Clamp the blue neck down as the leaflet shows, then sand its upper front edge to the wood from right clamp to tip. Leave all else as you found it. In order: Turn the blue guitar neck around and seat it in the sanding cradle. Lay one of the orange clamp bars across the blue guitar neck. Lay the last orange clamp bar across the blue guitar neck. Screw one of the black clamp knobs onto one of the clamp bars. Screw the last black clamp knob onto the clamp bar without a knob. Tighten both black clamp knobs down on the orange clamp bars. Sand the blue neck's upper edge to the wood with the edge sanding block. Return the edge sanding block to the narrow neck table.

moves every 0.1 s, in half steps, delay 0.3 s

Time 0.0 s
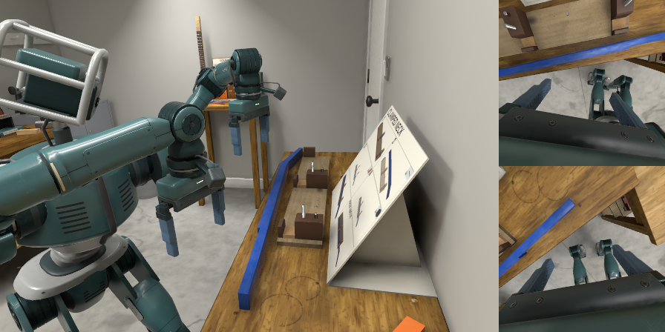C520 R469586387500600500439500420110e409544343 L497570467499600500440499420110e467533533

hold
R500496500 L500496500
R500486500e500486500 L500486500e500486500
R500472500e500470500 L500472500e500470500
R500458500e500458500 L500458500e500458500
R500450500e501454502 L500450500e499454498
R500446500e499452503 L500446500e499452498
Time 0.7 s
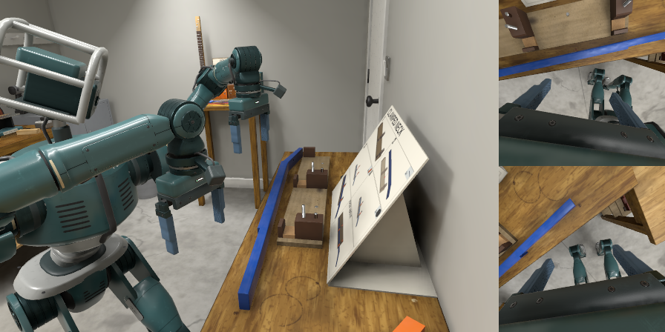C520 R469584387500600501439500420110e409543343 L497568467499600500440499420110e467532533

R500452500e501454502 L500452500e499454498
R500458500e500458500 L500458500e500456500
R500458500e500458500 L500458500e500458500
R500458500e500458500 L500458500e500458500
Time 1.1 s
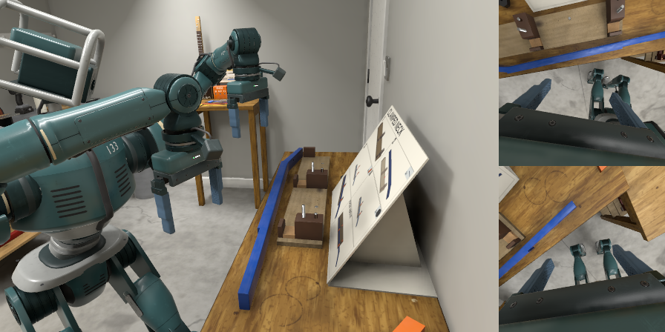C520 R469573387500600500439500420110e409534343 L497557467499600500440499420110e467523533

R500458500e500458500 L500458500e500458500
R500458500e500458500 L500458500e500458500
R500460500e500458500 L500460500e500458500
R500458500e500458500 L500458500e500458500
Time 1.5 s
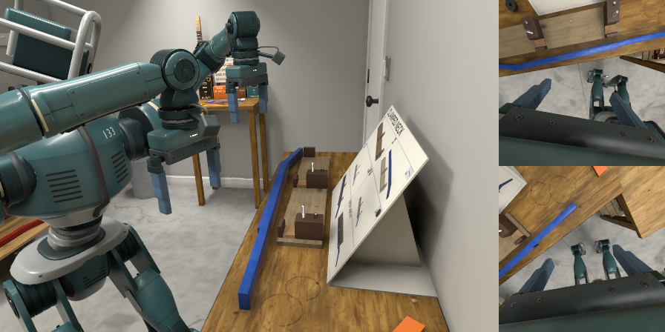C520 R469564387500600500439500420110e409525343 L497549467499600500440499420110e467514533

R500458500e500458500 L500458500e500458500
R500462500e500460500 L500462500e501460502
R500472500e501464497 L500472500e503464503
R500486500e501478497 L500486500e503478503
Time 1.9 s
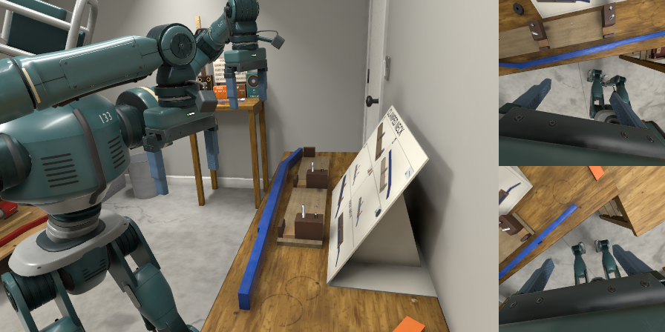C520 R469554387500600500439500420110e409514343 L497539467499600500440499420110e467503532

hold
L500500500
hold
hold
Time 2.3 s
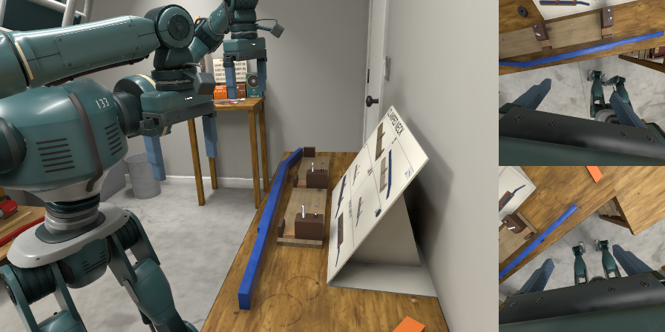C520 R469551387500600500439500420110e409509343 L497535467499600500440500420110e467498533

R500498500500500500460 L500498500500500500460
R500498500500500500460 L500498500500500500460
R500500500500500500460 L500500500500500500460
R500500500500500500460 L500500500500500500460
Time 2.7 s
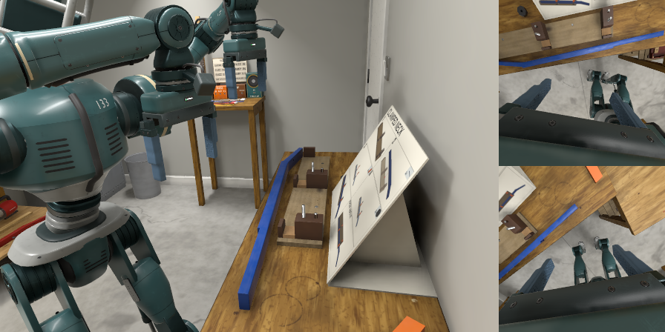C520 R469551387500600500439500420110e409509343 L497535467499600500440499420110e467498533

R500500500500500500467 L500500500500500500465
hold
hold
hold
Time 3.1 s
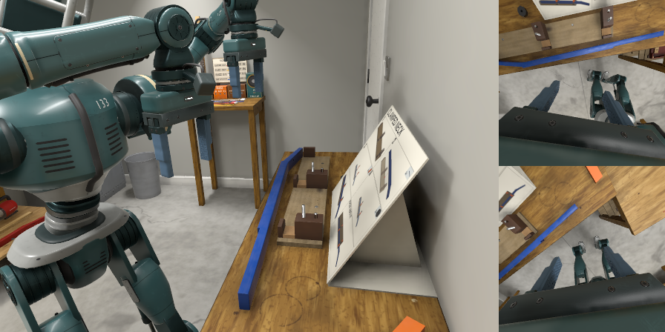C520 R469551387500600500439500420075e409509343 L497535467499600500440499420076e467498533

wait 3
L501500502500498500500
L505504506500492500500
L508506512499486498500
L512510517497480499500e492510512
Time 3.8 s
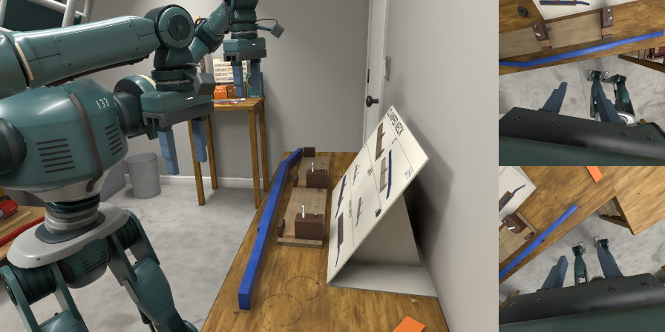C520 R469551387500600500439500420056e409509343 L497535467499600500440499420054e467498533

L514514522497474499500e490510516
L517518527497468499500e489516520
L519522533497464499500e490520522
L523528536497460499500e488524523
